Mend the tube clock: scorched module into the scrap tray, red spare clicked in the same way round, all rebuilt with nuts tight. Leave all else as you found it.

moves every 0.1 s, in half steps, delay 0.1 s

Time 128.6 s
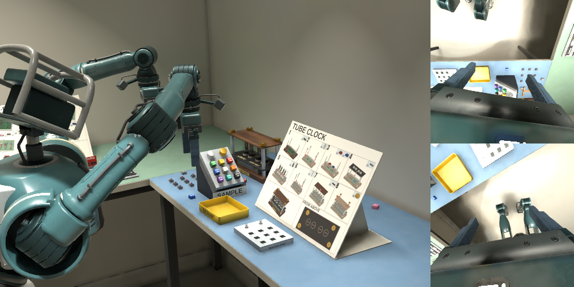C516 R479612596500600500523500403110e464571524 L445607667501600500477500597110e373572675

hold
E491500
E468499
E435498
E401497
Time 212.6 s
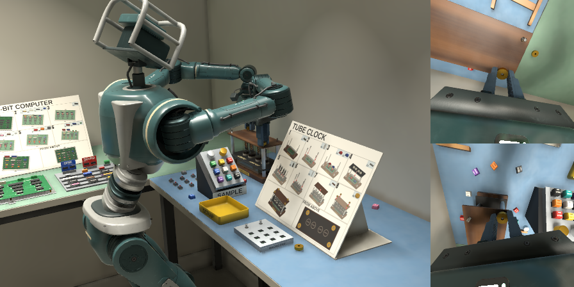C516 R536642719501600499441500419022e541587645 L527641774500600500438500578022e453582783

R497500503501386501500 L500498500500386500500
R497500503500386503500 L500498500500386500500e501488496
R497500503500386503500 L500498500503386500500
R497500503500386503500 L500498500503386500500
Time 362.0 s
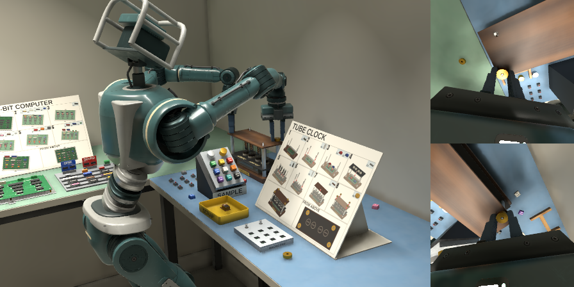C516 R550642731500600500600500504024e529575660 L509641769500600501490501401024e438585790

R501500501500406500508 L500500500500408500508
R500500500500388500500 L500500500500388500500e499492499
R499500499500388500500 L500500500501388499500
R500500500500386500500 L500500500501386499500
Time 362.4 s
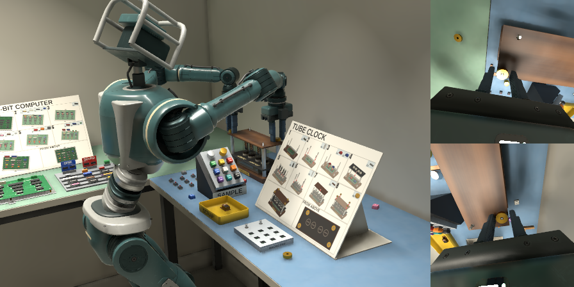C516 R550642731500600500578500563032e530577660 L509641769500600500551500414034e438585790

R500500500500386500500 L500502500500386500500e501494499
R500500500500386500500 L500502500500386500500
R500500500500386500500 L500498500503388500500e500488497
R500500500500388500500 L500498500503388500500
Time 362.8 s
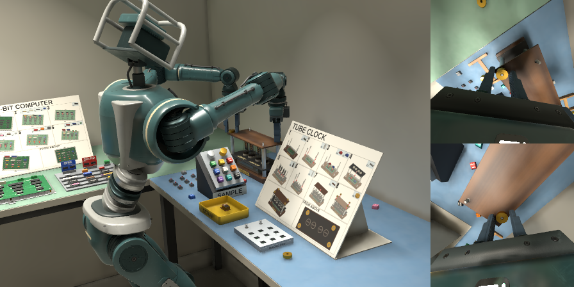C516 R550642731500600500506500600032e531580659 L509642769500600500598500480032e437583790

R500500500500388500500 L500500500500386500500e500488497
R500500500501386501500 L500500500500386500500
R500500500501386501500 L500500500501386499500
R500500500501386499500 L500500500501388499500e499492499
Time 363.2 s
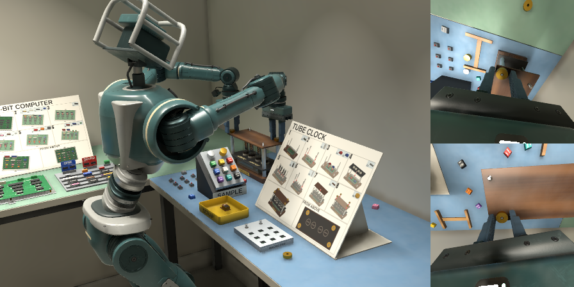C516 R550642731499600500430500571032e532582659 L509641769500600500581500559032e437581789

R500500500501386499500 L500500500500388500500
R500500500500388500500 L500500500500386500500e501486496
R500502500500388500500 L500500500500386500500
R500500500500386500500 L500500500501386499500
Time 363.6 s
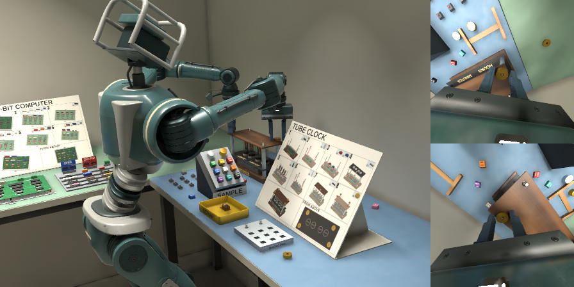C516 R550642731500600500400500497032e533584658 L509642769500600500511500599032e437579789

R500500500501386501500e501502499 L500500500501386499500e501490496
R500500500501386501500 L500500500500388500500
R500500500500386500500 L500498500500388500500
R500500500500386500500 L500500500501386501500e501486496
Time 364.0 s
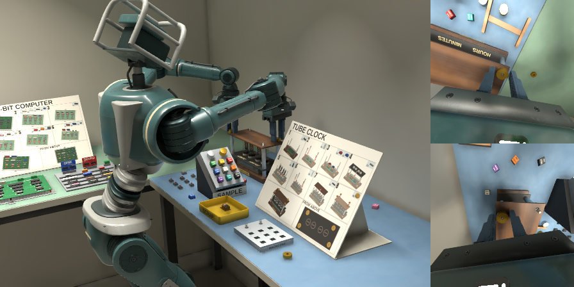C516 R550642731500600500435500424032e533585658 L509641768500600500435500576032e437577788

R499500501500388500500 L500500500503386500500
R500500500501388499500 L500500500501386499500
R500500500501386499500 L500500500501388499500e499488496
R500500500500386500500 L500500500501386499500
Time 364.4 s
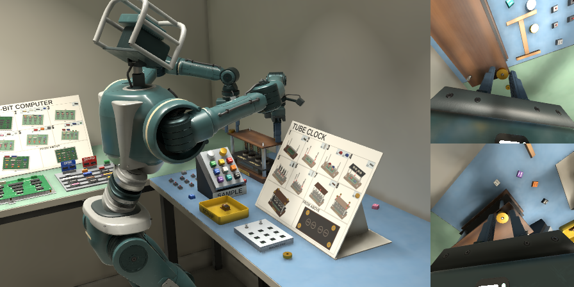C516 R550642731500600500512500401032e534586658 L509642769500600500400500502032e438575787

R500500500500386500500 L500500500501386499500e500484494
R500500500500386500500 L500500500500386500500
R500500500500394500500 L500498500500394500500
R500500500500434500500 L500500500501432499500e501490496
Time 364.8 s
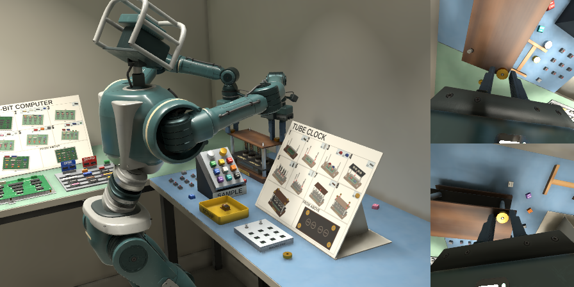C516 R550642731500600500586500450032e534588658 L509641769500600500438500422032e438572786

R500500500500474500500 L500500500
hold
hold
R500500500500546500482 L500500500499546501482
